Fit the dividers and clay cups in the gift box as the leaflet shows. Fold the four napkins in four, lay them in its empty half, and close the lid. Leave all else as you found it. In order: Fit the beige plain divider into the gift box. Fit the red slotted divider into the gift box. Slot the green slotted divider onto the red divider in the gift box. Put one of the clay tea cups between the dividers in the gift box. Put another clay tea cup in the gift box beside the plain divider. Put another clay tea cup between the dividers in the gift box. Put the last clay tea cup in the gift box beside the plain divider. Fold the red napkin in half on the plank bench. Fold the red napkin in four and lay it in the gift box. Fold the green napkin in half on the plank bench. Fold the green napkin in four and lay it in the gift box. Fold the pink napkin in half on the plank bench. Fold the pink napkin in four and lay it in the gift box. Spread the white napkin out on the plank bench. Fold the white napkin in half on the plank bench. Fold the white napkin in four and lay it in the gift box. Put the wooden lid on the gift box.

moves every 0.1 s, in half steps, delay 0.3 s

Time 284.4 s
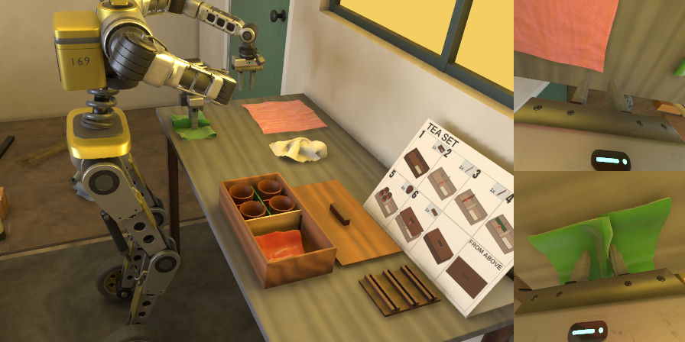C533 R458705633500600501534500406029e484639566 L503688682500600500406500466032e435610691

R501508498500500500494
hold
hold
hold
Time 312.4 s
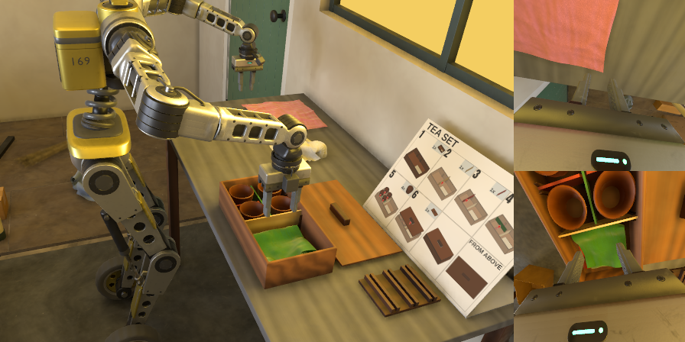C533 R528679481500600500593500536060e465604452 L503688682500600500406500466032e435610691

R500500500
R500498500e498506499 Le497504501
Re496514499 L500498500e497510503
Re494520498 Le494514504
Re494526498 Le494516504
Re494530498 Le494518504
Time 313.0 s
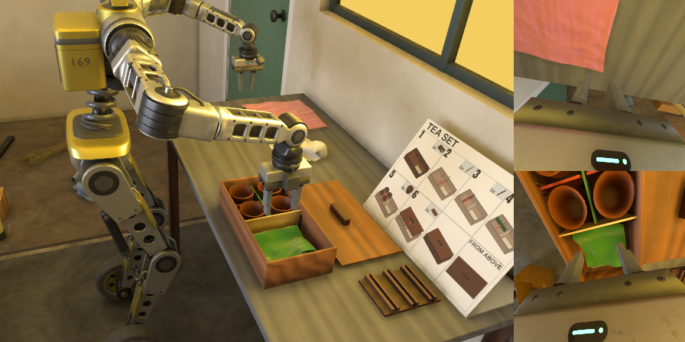C533 R527679481500600500593500536060e464605452 L503688682500600500406500466032e435611692

Re494532498 Le494522504
Re494534498 Le495522502
Re496534499 Le495522502
R500500500e496530499 L500500500e495520502
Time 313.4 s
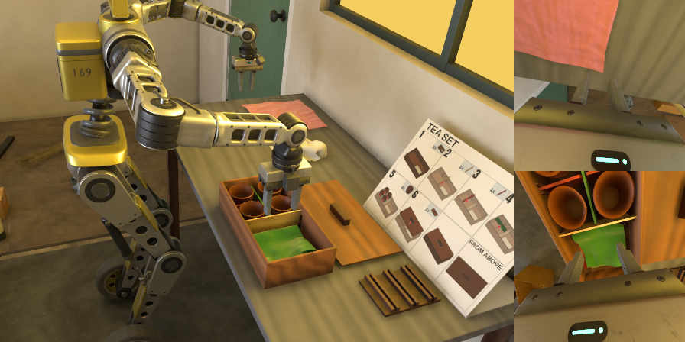C533 R528679481500600500593500536060e463610451 L503688682500600500406500466032e434614692

Re498526499 Le497518501
R500502500e501520498 L500502500
Re501514498
hold
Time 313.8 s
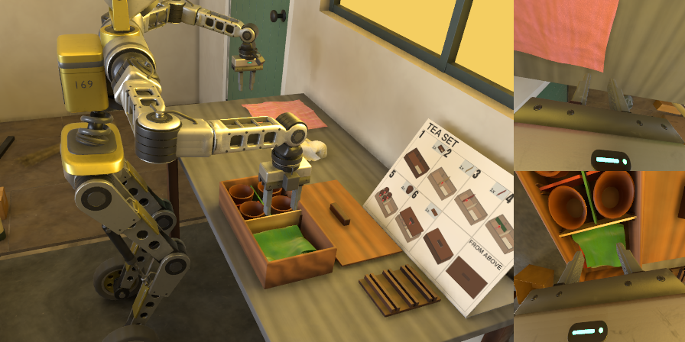C533 R527679481500600500593500536060e462617451 L503688682500600500406500466032e433619693

hold
hold
hold
R499500510
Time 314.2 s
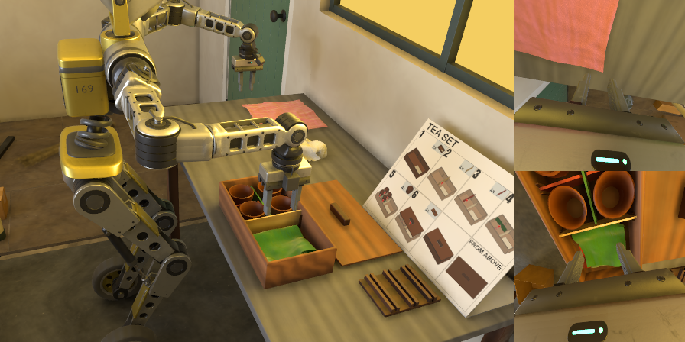C533 R527679481500600500593500536060e462620451 L503688682500600500406500466032e433621693

R498496525
R497492546
R496488562498502499472
R493486580
R492486590500502500500
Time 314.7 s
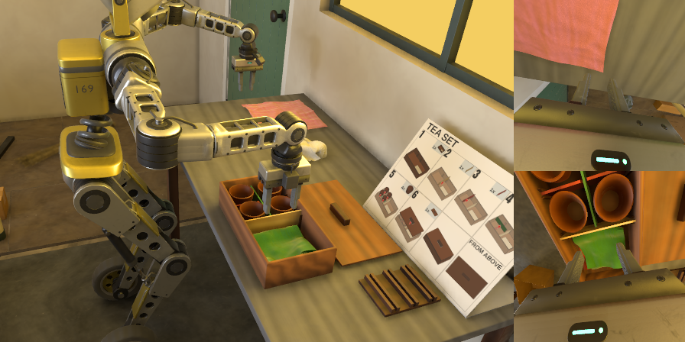C533 R527679483500600500593500537060e463621451 L503688682500600500406500466032e433621693

R493492595e552522527 L502502501
R495498595500502500500e558518535
R498502597e562524542 L504504499
R498508599e565530552 L504504501
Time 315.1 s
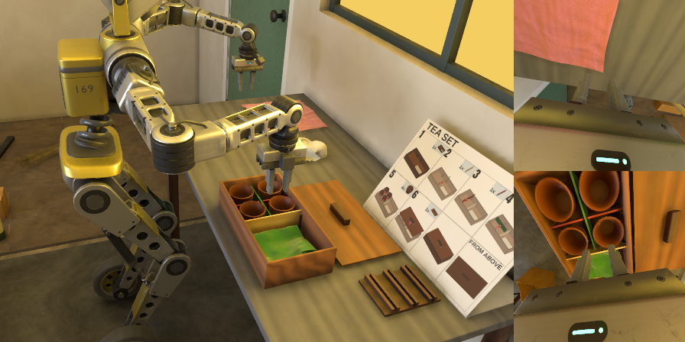C533 R526676502500600499594500535032e473626456 L503688682500600500406500466032e433621693

R499514601e561532555 L502504501
R499514601e563524564 L502504501
R500514599e557522566 L504506501
R501514600e553528573 L504504501
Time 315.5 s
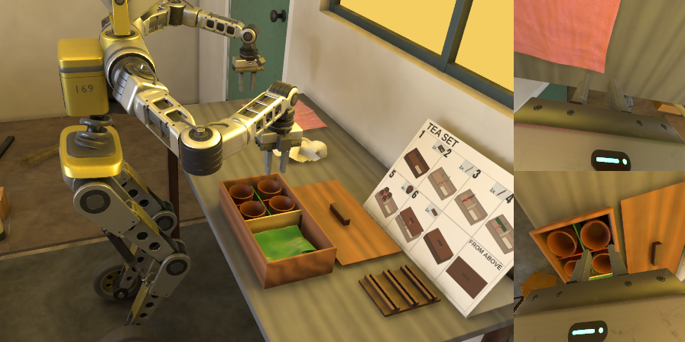C533 R525676521500600499594500534032e483630463 L504689682500600500406500466032e433622693

R500514599e549522578 L504504499
R500514599e544518581 L504504501
R500512599 L504504501
R500514599 L504504499
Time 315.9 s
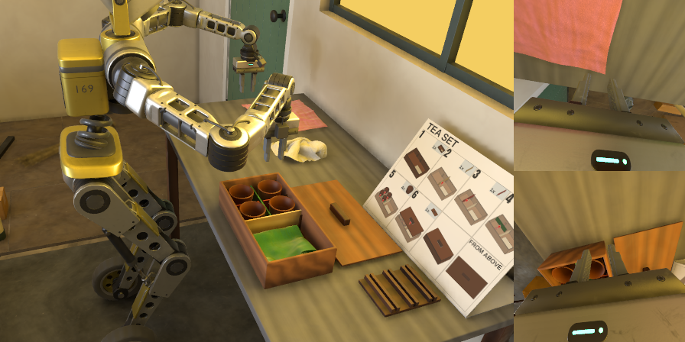C533 R525680546500600499594500534032e499637483 L504690683500600500406500466032e434622692

R500514599 L504504499
R501514600 L504504501
R501514600 L502506501
R500512599 L503506499
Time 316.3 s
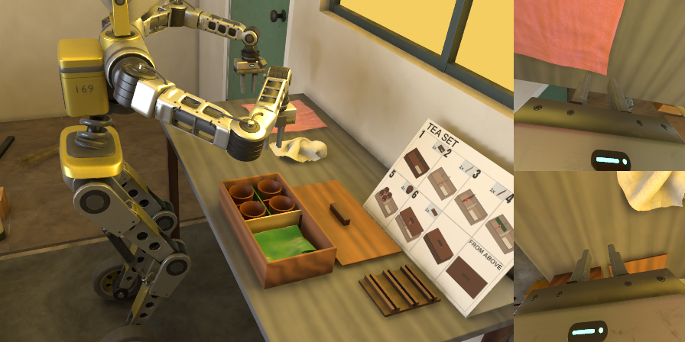C533 R525683568500600499594501534032e507640503 L505691683500600500406500466032e435623692

R500512599 L504504499
R500514599 L504504501
R499516595 L504506501
R500518587 L502508501
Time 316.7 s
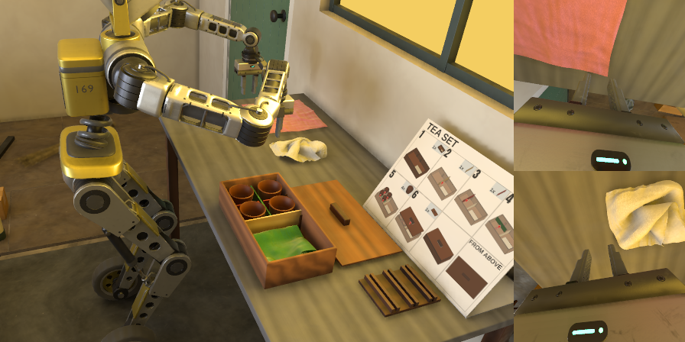C533 R525686587499600499594501534032e509641518 L506692683500600500406500466032e436623692

R501520577 L502512501
R501524566 L502514501
R502528556 L501516498
R504530550 L501518498
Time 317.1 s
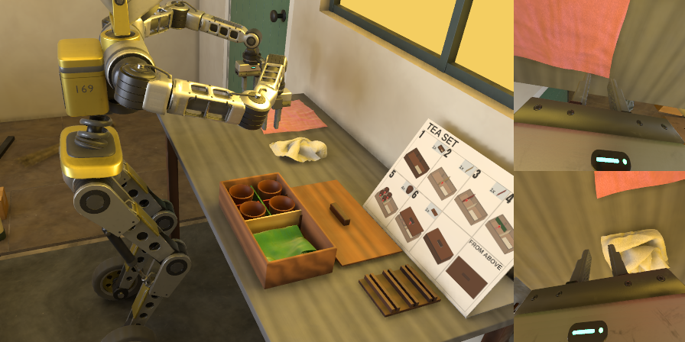C533 R525689608500600499594501534032e507640539 L507693683500600500406500466032e437624691

R503530547 L500520500
R501530545 L500520500
R500528536 L500518500
R501526528 L500520500
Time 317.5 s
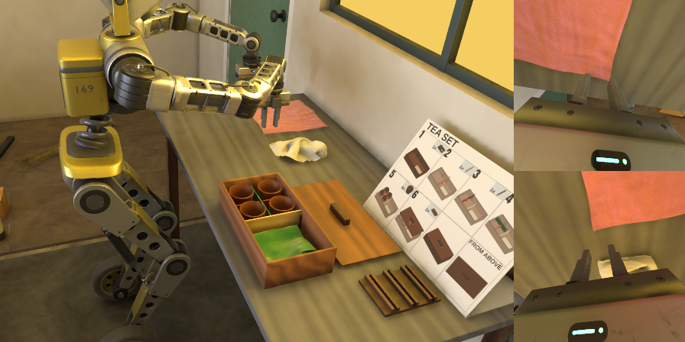C533 R525695621500600499594501534032e501640554 L507696683500600500406500466032e437625691

R502526518 L500520500
R501524509 L500520500
R501520503 L500518500
R499516502 L500518500
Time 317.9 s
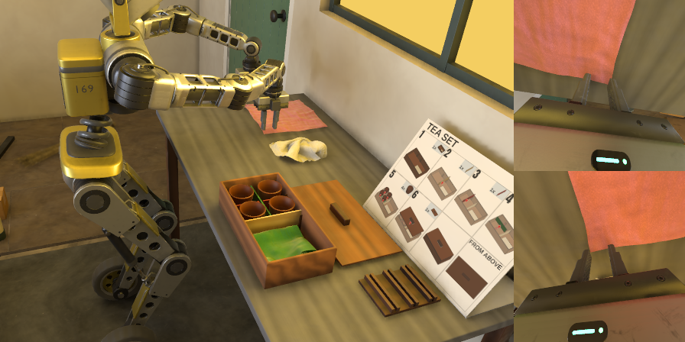C533 R525702630500600499594501534032e493640567 L507701683500600500406500466032e438628690

R500512500 L500512500
R500512500 L500508500
hold
hold
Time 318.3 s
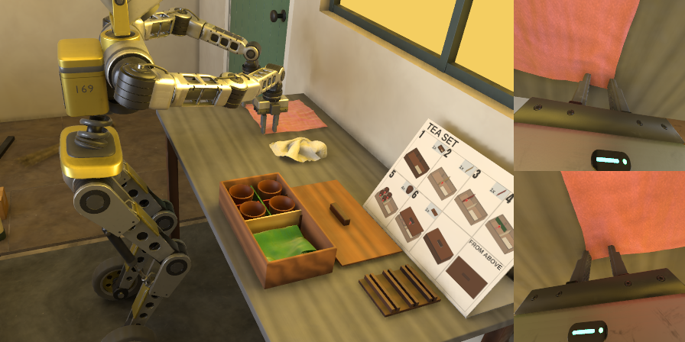C533 R525705631500600500594500534032e491641568 L507705683500600500406500466032e438629690

R502512501500500500495 L504506501498500499495
R506512502500500500490 L508506503498500499490
R508512503 L508506503
R508512501500500500497 L506506502499500502497
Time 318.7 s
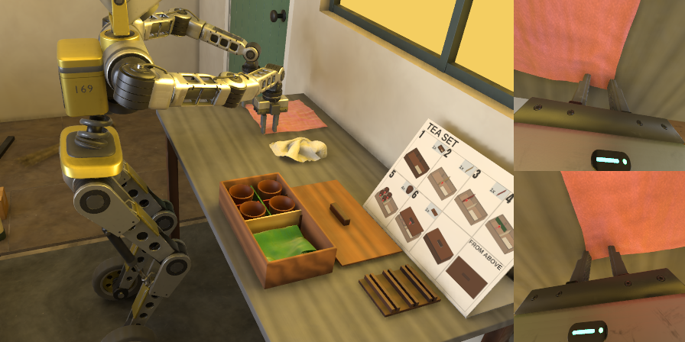C533 R525705631500600500594500535032e491641568 L507705683500600500406500466032e438630690

R507512498 L506506502
R507512498499502502496 L506506502500500500496
R507512498 L506506502
R506512500498500499496 L505506504500500500496
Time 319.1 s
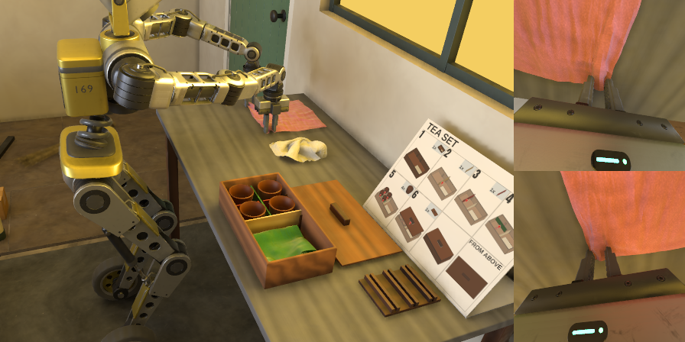C533 R526705631500600500594500535019e489640570 L508705683500600499406500465019e439630689

hold
R505512498500500500497 L504506501500500500497
Re503496497 L506506502
R505510498500502500503 L505506504499500502503
